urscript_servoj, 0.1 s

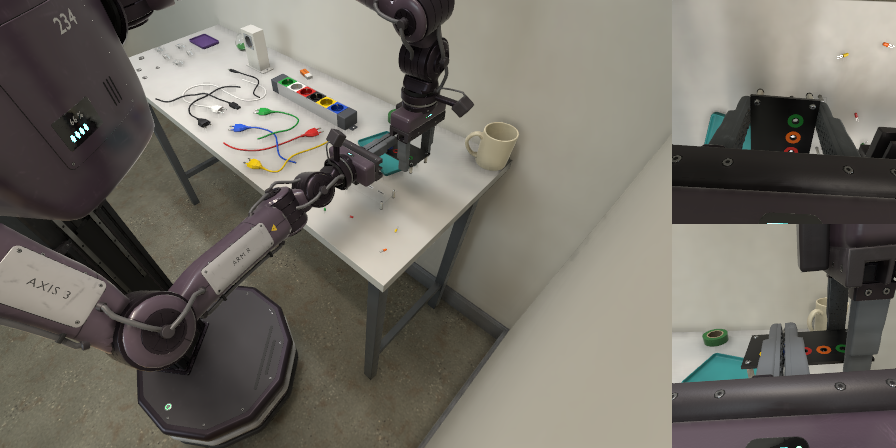R joints 33 2 -77 75 22 -4 -152, 529 262 950, 65 76 1, 76 -65 8, 2. L joints 98 36 -110 74 -73 10 88, 588 234 932, 5 -5 -100, -66 -76 0, 59. Torso joints 750. Camera 523 -361 1416, -12 63 -77, 99 13 -5
servoj([0.5748, 0.0333, -1.3506, 1.3022, 0.3815, -0.0772, -2.6467]) # right
rq_move(250) # right
servoj([1.7027, 0.6237, -1.9154, 1.2957, -1.2660, 0.1763, 1.5433]) # left
rq_move(118) # left
set_torso([0.750])

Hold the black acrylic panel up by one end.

servoj([0.5714, 0.0323, -1.3530, 1.2911, 0.3846, -0.0672, -2.6449]) # right
rq_move(248) # right
servoj([1.7030, 0.6228, -1.9154, 1.2951, -1.2675, 0.1768, 1.5432]) # left
rq_move(141) # left
